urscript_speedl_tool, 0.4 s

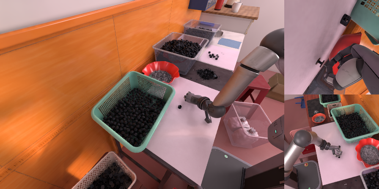R 283 528 505, 32 45 83, -94 4 34, 0, tips 15 33 90, 16 42 92, 5 38 53, -8 36 47. Camera 556, 0 71 70, 100 0 0

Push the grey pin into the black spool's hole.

speedl(in_tool([0.007, -0.001, 0.002, 0.00, 0.00, 0.00]), a=5)
rq_move(255)
set_thumb([0.000, 0.000, 0.000])
set_index([0.000, 0.000, 0.000])
set_middle([0.000, 0.000, 0.000])
set_ring([0.000, 0.000, 0.000])
